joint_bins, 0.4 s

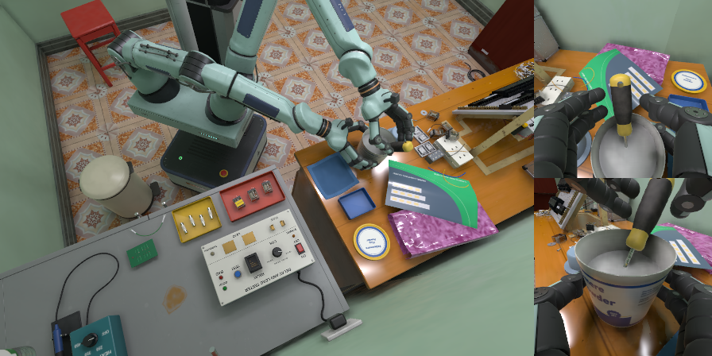R joints -75 87 21 45 47 5 13, 112 756 49, -13 93 -34, 99 14 -1, 101, tips 0 -62 176, 15 62 178, -15 61 178. L joints 24 -28 -52 123 -19 3 75, 131 806 150, 39 73 -56, 88 -48 0, 50, tips 0 37 176, 15 -36 178, -15 -36 179. Torso joints 269. Camera 707 594 896, -39 -15 -91, -36 93 0

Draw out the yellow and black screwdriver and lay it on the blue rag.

128 128 128 128 128 128 128 196 128 123 128 128 132 128 128 132 128 122 131 122 126 129 125 129 83 128 128 128 128 128 128 128 128 127 128
